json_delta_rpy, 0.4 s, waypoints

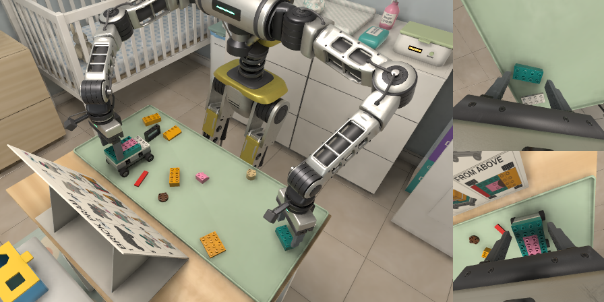R 539 -51 99, 0 0 -100, 1 -100 0, 76. L 341 489 52, 0 0 -100, -44 -90 0, 72. Base. Camera 789 657 787, -52 -48 -71, -71 71 4

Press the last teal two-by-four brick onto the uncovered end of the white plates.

{"right": {"position": {"x": -41.3, "y": -56.0, "z": 24.2}, "rotation": {"roll": 0.1, "pitch": 0.1, "yaw": -12.9}}, "left": {"position": {"x": 0.3, "y": 0.0, "z": -0.1}}, "base": {"forward": -0.1, "left": 0.1, "turn_left": 0.0}}
